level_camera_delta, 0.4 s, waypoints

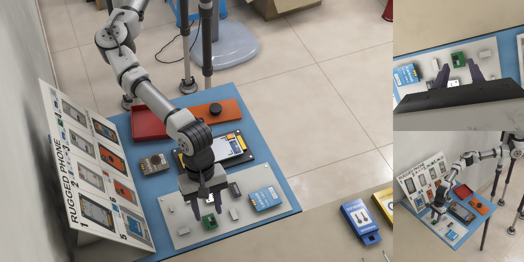R 5 1082 541, 12 93 -35, -94 0 -33, 44. Camera 1126, -2 81 59, 100 2 0

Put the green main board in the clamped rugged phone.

R500516500499500500500
